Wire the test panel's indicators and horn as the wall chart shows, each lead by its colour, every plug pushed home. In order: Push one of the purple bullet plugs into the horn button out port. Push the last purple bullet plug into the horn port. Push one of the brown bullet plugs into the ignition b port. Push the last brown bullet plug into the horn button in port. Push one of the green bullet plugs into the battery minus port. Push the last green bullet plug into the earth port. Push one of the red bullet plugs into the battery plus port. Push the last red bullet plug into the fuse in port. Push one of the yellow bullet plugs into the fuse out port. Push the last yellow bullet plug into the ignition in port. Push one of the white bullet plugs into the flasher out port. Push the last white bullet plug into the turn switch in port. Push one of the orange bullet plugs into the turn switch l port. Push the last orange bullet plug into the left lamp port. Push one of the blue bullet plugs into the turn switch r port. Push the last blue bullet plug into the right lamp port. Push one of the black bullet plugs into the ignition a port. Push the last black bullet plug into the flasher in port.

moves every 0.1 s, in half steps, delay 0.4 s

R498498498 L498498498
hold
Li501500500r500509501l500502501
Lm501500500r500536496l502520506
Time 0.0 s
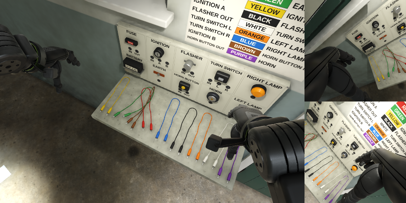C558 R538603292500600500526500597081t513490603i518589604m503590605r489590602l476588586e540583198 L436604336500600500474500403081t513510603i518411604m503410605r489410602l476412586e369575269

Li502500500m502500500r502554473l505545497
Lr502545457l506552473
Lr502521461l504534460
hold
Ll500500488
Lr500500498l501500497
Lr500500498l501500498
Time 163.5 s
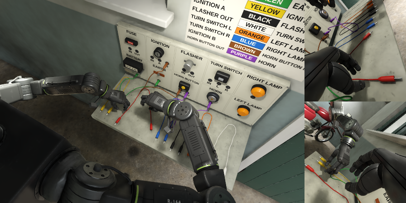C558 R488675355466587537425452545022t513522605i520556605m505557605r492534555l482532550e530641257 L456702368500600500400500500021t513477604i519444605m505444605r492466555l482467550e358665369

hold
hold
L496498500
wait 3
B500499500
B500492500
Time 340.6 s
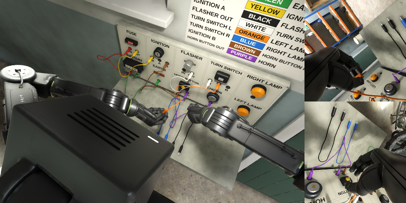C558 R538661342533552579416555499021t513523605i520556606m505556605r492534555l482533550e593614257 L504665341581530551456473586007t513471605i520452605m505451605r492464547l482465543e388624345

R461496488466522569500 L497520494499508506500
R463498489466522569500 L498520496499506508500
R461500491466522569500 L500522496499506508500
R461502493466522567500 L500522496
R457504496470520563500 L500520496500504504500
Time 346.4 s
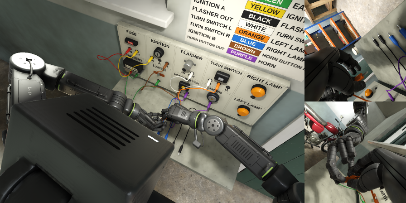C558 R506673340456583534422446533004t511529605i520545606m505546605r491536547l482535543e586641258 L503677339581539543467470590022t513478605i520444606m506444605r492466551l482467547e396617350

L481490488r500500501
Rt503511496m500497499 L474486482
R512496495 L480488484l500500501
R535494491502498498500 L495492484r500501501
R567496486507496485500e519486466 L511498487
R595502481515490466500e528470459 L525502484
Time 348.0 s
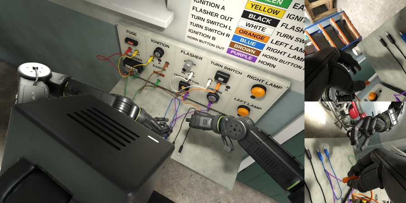C558 R535677336496585553401490509004t511529605i519545606m505546605r491536547l482535542e593630247 L509675333581540543467470590021t512478605i520444606m506444605r492466555l482467550e398627349

R572536497532480431500 L537502483
R570536498534480431500 L536502481
R568538500534478431500 L537502483
R566538502534480431500 L537502483
R567538504534480431500 L537502483
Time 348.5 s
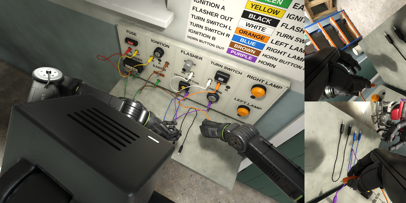C558 R553683335524563573408538497004t511529605i519545606m505546605r491536547l482535542e595628241 L517676330581540543467470590021t512478605i520444606m506444605r492466555l482467550e406634350

R569540508534480431500 L537502483
R574540515532480437500 L535500483
R578542523529484443500 L533500483
R571538530520488458500 L525500486
R555532531 L519500490
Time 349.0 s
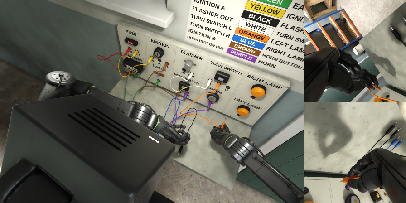C558 R568690337535528590438579500004t511529605i519545606m505546605r491536547l482535542e594633236 L525677326581540543467470590021t512478605i520444606m506444605r492466555l482467550e414639351

R535518527 L511500493
R518508516502500498500t503515495i499492497m500494497
hold
hold
Rt502513496i498493498m499495498
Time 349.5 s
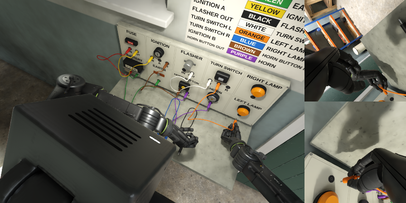C558 R583697342529498596470595511004t511529605i519545606m505546605r491536547l482535542e592641235 L532677323581540543467470590021t512478605i520444606m506444605r492466555l482467550e421642350

Rt502511497i498494498m499496498
hold
Rm500495498
L496498500
R496498500
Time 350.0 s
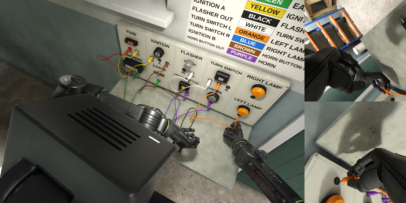C558 R585698344528497596471595511003t511530605i521544606m506547605r491536547l482535542e591642236 L533677323581539543467470590021t512478605i520444606m506444605r492466555l482467550e422642350

hold
hold
hold
R502500504496502502500
R505500510492504505500
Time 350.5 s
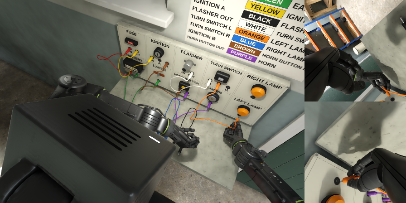C558 R585698344529497596471595511004t511530605i520545606m505547605r491536547l482535542e591642236 L533677323581539543467470590021t512478605i520444606m506444605r492466555l482467550e422642350

R507500509492504505500
R505498510494504503500
R503498508
R503496510
R505498512
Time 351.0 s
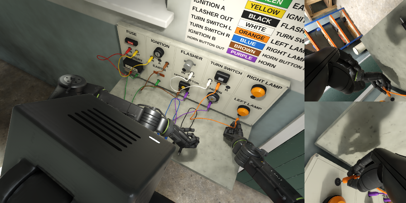C558 R586699345530500595469595509004t511530605i520545606m505547605r491536547l482535542e591641238 L533677323581539543467470590021t512478605i520444606m506444605r492466555l482467550e422642350

R505498512
hold
Rt503513496i498493497
Rt503514495i498492497m500494497
Rt503515495m500493497
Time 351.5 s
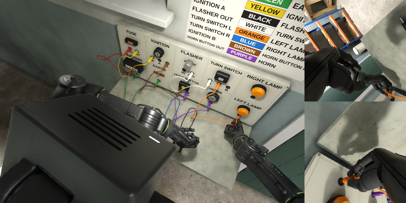C558 R587699348531502595469595508004t511530605i520545606m505547605r491536547l482535542e591639241 L533677323581539543467470590021t512478605i520444606m506444605r492466555l482467550e422642350

hold
hold
R503498506t504520492i497489495m499491495
R507496509t504521492m499490495
R509496513
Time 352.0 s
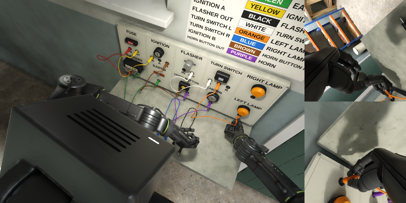C558 R588699348531502595469595508003t511530605i521545606m505547605r491536547l482535542e591639242 L533677323581539543467470590021t512478605i520444606m506444605r492466555l482467550e422642350

R509496515
R507496513
R507498515
R510498519
R510498521
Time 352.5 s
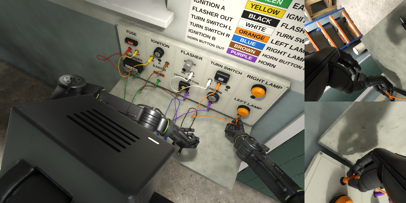C558 R588699349531502595469595508002t510531604i521543605m505546605r491536547l482535542e591639243 L533677323581539543467470590021t512478605i520444606m506444605r492466555l482467550e422642350

R510498519
hold
hold
hold
hold
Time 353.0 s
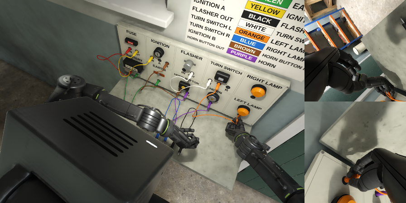C558 R589698350531502595469595508000t510533604i520540604m505548606r491536547l482535542e591639244 L533677323581539543467470590021t512478605i520444606m506444605r492466555l482467550e422642350

R498498502t505516493i498496498m500490495r500500501l500500501
R496498496t504506497i500503500m500497497r500499503l501499502
Rt503494500i501512501m501505499r501498507l501499504
R496500496t503490501i500515502m501507500r500499505l500499504
R493500495t503489501i500516501m501507500l500499503
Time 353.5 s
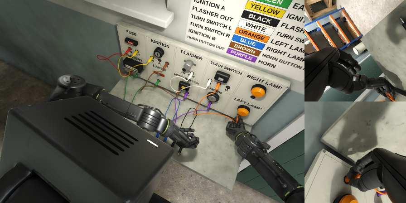C558 R590698351531502595469595508000t509533604i520540604m505548606r491536547l482535542e591638245 L533677323581539543467470590021t512478605i520444606m506444605r492466555l482467550e422642351

R491496487i499510501r500500503 L494498499
R483494469t500497500i499503500m500501500r500500504l500500501 L484506503498498500500
R474494452500500502500l500500501 L473516511494496503500
R460488437492506519500t500501500r500500501l500500501 L457526518487488509500
R450478436485514537500i500499500l501500501 L450532521477480514500
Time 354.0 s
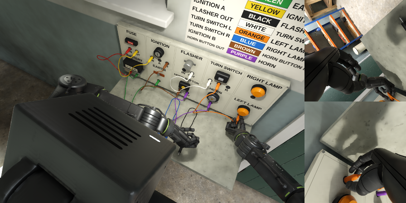C558 R589699351531502595469595508020t513523604i520555605m506556605r491534553l482533547e591639244 L533677323581539543467470590021t512478605i520444606m506444605r492466555l482467550e422642350

R449476444477520554500l501500501 L452530520470472519500
R454476460474522563500 L459526518466468521500
R461476471470524567500l500500501 L467522517466468521500
R466476477470524569500 L471522515466468523500
R464476479470526569500 L473520514466468521500
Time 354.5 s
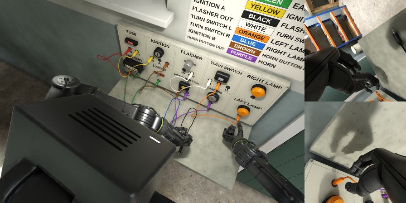C558 R583696340535511593457590505022t513522604i520557605m506556605r492534556l482533549e593636236 L526682326576548545462476589021t512478605i520444606m506444605r492466555l482467550e416642350

R464474481470526569500 L475518510464466521500
R462472483470526569500 L477518510464466521500
R462472483470524569500 L479518512464468523500
R461470486472524569500 L481518512464468523500
R461470488472524569500 L481516512464468523500
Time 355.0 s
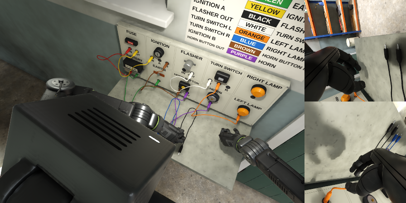C558 R576693334537544582424565500021t513523604i520556605m506556605r492534556l482533550e596626236 L519687330558568546446490583021t512478605i520444606m506444605r492466555l482467550e412644348

R459470488472524569500 L483516510466466521500
R457470488470524569500 L483516510466468521500
R455468488470524569500 L485518509466468521500
R453468488472526569500 L487516509464468521500
R451468488472526569500 L487518511464466523500
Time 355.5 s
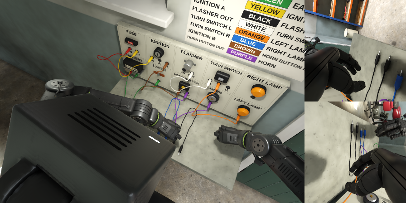C558 R567689329518577561402517508021t513523604i520556605m506556605r492534556l482533550e597622236 L514692332533588535426501568021t512478605i520444606m506444605r492466555l482467550e411644347

R447464489472524567500e498514496 L487518511466468523500
R437458488475522560500e498508498 L487522509468470521500
R429456488478518550500 L487526509471474517500
R433460490487512533500 L489528507481482512500
R445468491492506519500 L490528503491490507500
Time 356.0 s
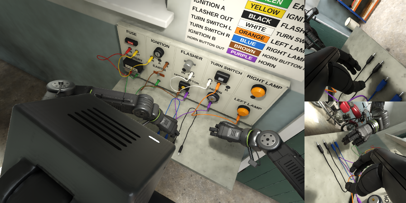C558 R556683327486589543408472528021t513523604i520556605m506556605r492534556l482533550e596626234 L510696334511598515412503547021t512478605i520444606m506444605r492466555l482467550e412645347

R465480493 L494520501
hold
R494496499500500502500
hold
hold
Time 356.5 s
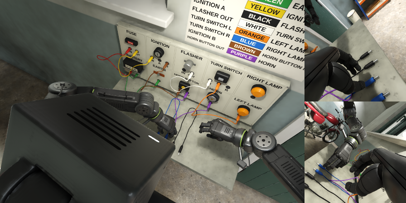C558 R544675324465587535422453541021t513523604i520556605m506556605r492534556l482533550e596626234 L508701335500600500406500534021t512478605i520444606m506444605r492466555l482467550e413647347

hold
L500508498
L500518498500502500500
L500530496500506500500
L500538496500508500500
L500542496500508500500
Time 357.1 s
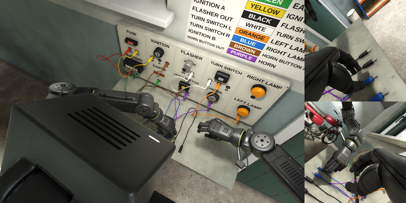C558 R542674324464587534423451542021t513523604i520556605m506556605r492534556l482533550e596626234 L508703335500600500406500534021t512478605i520444606m506444605r492466555l482467550e413647346

L500540496
L500532496
L498524498t500496500i500504500m500503500
L498514500t500494500i500506500m500505500
L498508500t500494500i500506500
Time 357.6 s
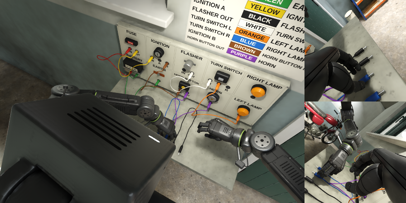C558 R542674324464587534423451542021t513523604i520556605m506556605r492534556l482533550e596626234 L508708335500600500407500537021t512478605i520444606m506444605r492466555l482467550e415650345

Lt500494500i500506500m500505500
Lt500494500i500506500m500505500
Lt500493499i500506499m500505500
L500504498t500496499i499502499m500501500
Lt501490497i499504498m499502498r500500499
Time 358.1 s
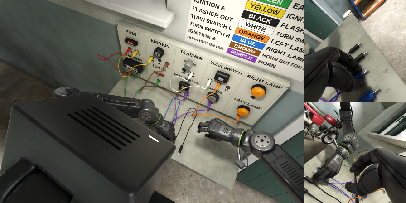C558 R542674324464587534423451542021t513523604i520556605m506556605r492534556l482533550e596626234 L508714335500600500407500538013t513474605i520449606m506448605r492466555l482467550e416652344

L498502498t501486495i498505498m499504497r500500498l500500498
L498494498t501483494i499507498m499506497r500500497
L500484498500500498500l501500498
R496498498 L500464498502502498500i498508497r500500498l501499498
R490496497 L500448496506506495500i498508497r500500498
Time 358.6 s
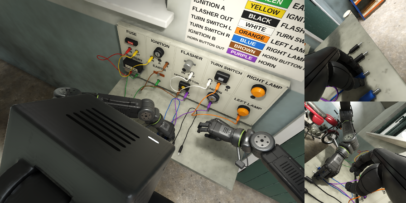C558 R542674324464587534423451542021t513523604i520556605m506556605r492534556l482533550e596626234 L508714335499600500407499538009t513473606i520452606m506451606r492466555l482467550e416652344

R480494498 L499444494519516486500r500500498l500500498
R472494499 L501450494532530477500
R468496501500496500500 L501460492544538472500r500500498l500500498
R466498503500494500500 L499468492547542470500
R466498505500492500500 L499472492547544470500
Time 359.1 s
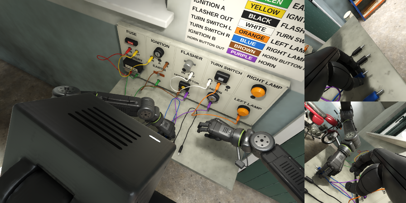C558 R541674324464587534423451542021t513523604i520556605m506556605r492534556l482533550e596626234 L508709335501600501408500539007t512471605i520452606m505451605r492466552l482466547e415650345

R467500507500494500500 L499476492547544468500t502486495r500499498l500500498
R468502507502494500500 L501476492547544468500
R469502509502492500500e497500530 L501478492549542467500
R469504509500492500500e497502528 L503480494549542467500
R469504511500492500500e495502533 L503480494549542467500r499499499l500499500
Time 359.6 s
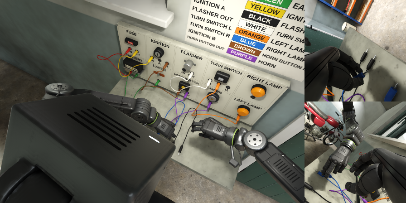C558 R535673325463587533422451540021t513523604i520556605m506556605r492534556l482533550e596626237 L509701334523594527421502561007t512471605i520452606m505451605r492467549l482466545e410647345

R471506511 L503482494547544470500
R471506511500496500500 L506482495547544470500
R473506511 L508482495543540470500
R477504510 L510482495540536474500
R483504508 L512482495530526479500
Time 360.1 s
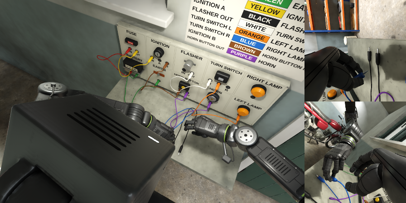C558 R529674327461587531420451535021t513523604i520556605m506556605r492534556l482533550e595627242 L511696334554571545444492582007t512471605i520452606m505451605r492465548l482466543e404645345

R486502505 L514482495521518486500
L510486495511510493500
hold
hold
hold
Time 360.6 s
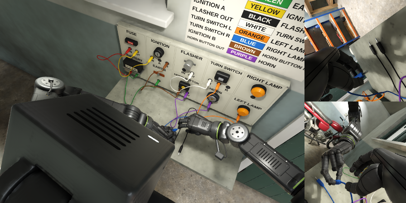C558 R524676329460587531420451534021t513523604i520556605m506556605r492534556l482533550e594628247 L514691333578544544465474590007t512471605i520452606m505451605r491465547l482465543e403640347

R494508499502500500500
R492518501504502502500
R486528503509504505500
R484534505511506507500
R483538508511504505500
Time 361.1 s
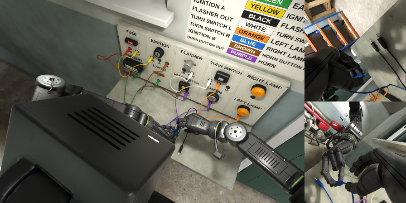C558 R523676330460587531420451534021t513523604i520556605m506556605r492534556l482533550e594628248 L515689333582540542468470590007t512471605i520452606m505451605r491465547l482465543e404639348

R483536510
R485528507
R488520505
R494510503
hold
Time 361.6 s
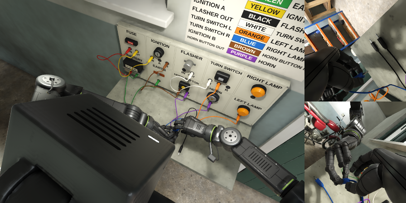C558 R520681331459584536422447533021t513523604i520556605m506556605r492534556l482533550e592635248 L515689333581540542468470590007t512471605i520452606m505451605r491465547l482465543e404639348

Lt502486496i498509497r500499500
Rt500502500i500497500m500497500
R498500498t500504500i500495500m500495500
Ri500495500m500495500
Rt500504500i500494500m500495500
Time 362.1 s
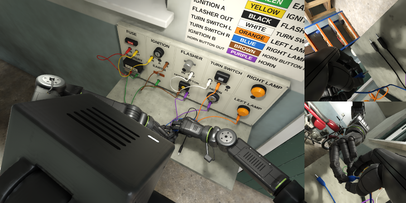C558 R518686333458583537422446533021t513523604i520556605m506556605r492534556l482533550e590639249 L515689333581540542468470590007t512471605i520452606m505451605r491465547l482465543e404639348

Rt500504500i500494500m500495500
Rt500505500i500494500m500495500
Rt500505500i500494500m500494500
Rt500506500i500494500m500499500
Rt501508499i500499499
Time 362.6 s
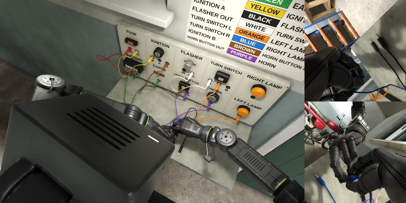C558 R518686333458583537422446533012t512526605i520550606m506550605r492534556l482533550e590639249 L515689333581540542468470590007t512472605i520453606m505452605r491464547l482465543e404639348

Rt501509499i500500499
Rt501506499i499497499m500497499
Rt502510497i499493498m499494498r500500499
Rt502515495i498490497m499492497r500500497l500500498
Rt503518493m499492496l501500498
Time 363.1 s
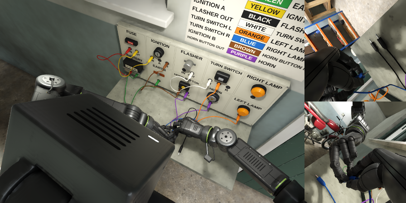C558 R518686333458583537422446533007t512527606i520544606m506548606r492534556l482533550e590639249 L515689333581540542468470590007t512472605i520453606m505452605r491464547l482465543e404639348

Rt503518494
Rm500492496r500500498l501501498
Rr500500498
hold
Rr500500498l500500498 Lt502484495m500504499
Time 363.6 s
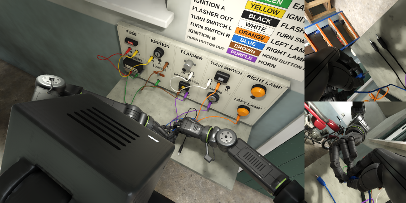C558 R518686333458583537422446533003t511529605i521542605m505546606r492534553l482533548e590639249 L515689333581540542468470590007t512472605i520453606m505452604r491464547l482465543e404639348

hold
hold
Rt502509498i498496499m499496498
Rt500501500i500501500m500499500r500500501l500500501
Rt500499500m500501500
Rt500499500i500502501m500502500
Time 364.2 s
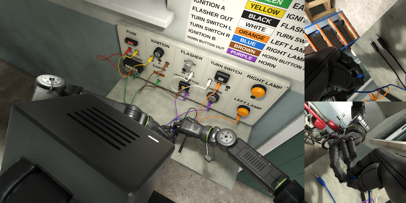C558 R518686333458583537422446533003t511529605i521542605m506546606r492534550l482534545e590639249 L515689333581540542468470590007t512472605i520454606m505452605r491464547l482465543e404639348

Rt500499500i500504501m500503500
R498500500t501499499m500503499
Rt501494499i500515499m500508499r500500502l500500501
Rt502494498i500517499m500506499l501499502
Ri499513498m500504500l501499502
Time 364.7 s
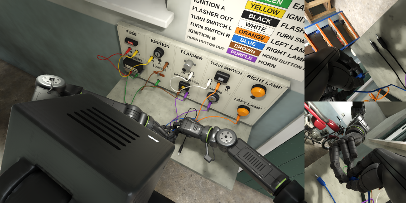C558 R518686332458583537422446533007t511525606i520542605m505548606r492534551l482534546e590639249 L515689333581540542468470590007t512472605i520453606m505452605r491464547l482465543e404639348

Rt501501499i500504499r500500502l500499502
Rt500504500i500498500
R500500500t500504501i500497501r500500502l500500502
R502500500t500504501m500495500
Rt500504500i500496500
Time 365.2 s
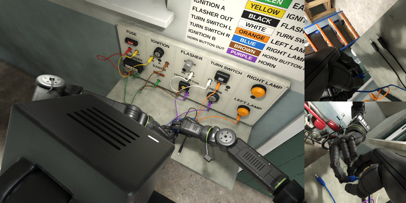C558 R518686333458583537422446533025t512520604i520558605m506555605r492534553l482533548e590639249 L515689333582540542468470590007t512472605i520453606m505451605r491464547l482465543e404639348

R500498498t500505500i500495500m500495500
Rt500505500i500495500m500495500
Rt500505500i500495500m500495500
Rt500506500i500494500m500494500
Rt500507500i500494500m500494500
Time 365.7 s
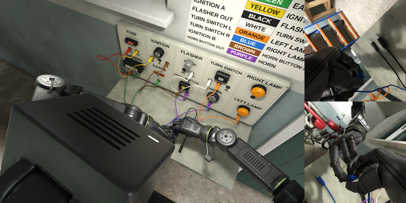C558 R519686333458583537422446533015t513525605i520553605m506551605r492534555l482533550e589640249 L515689333581540542468470590007t512472605i520453606m505451605r491464547l482465543e404639348

Rt501508499i500494499m500499499
Rt501507498i499498499m499497498
Rt502512496i499497498m499495497r500500499l500500499
Rt502513495i498496498m499494497r500500497l501500498
hold
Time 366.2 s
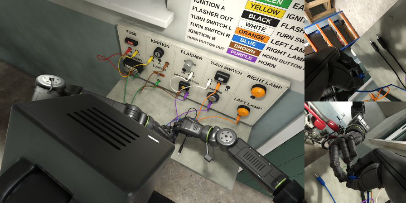C558 R519686333458583537422446533007t512527606i520547606m506546606r492534555l482533550e590640249 L515689333581540542468470590007t512472605i520453606m505452605r491464547l482465543e404639348

Ri499495498l501500498
Rm500494498r500500498l500500498
hold
hold
Rr500500498l500500498
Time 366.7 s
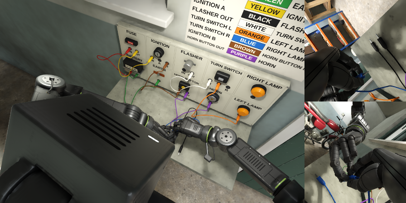C558 R519686333458583537422446533005t511529605i520546605m505545605r492534553l483533548e590640249 L515689333582540542468470590007t512472605i520453606m505452605r491464547l482465543e404639348

Lt503485495
Lt501493498i499504499m500502499
Rr500501498l500501499 Lt500501500i500499500m500499500
hold
Lt500501500i500498500m500498500
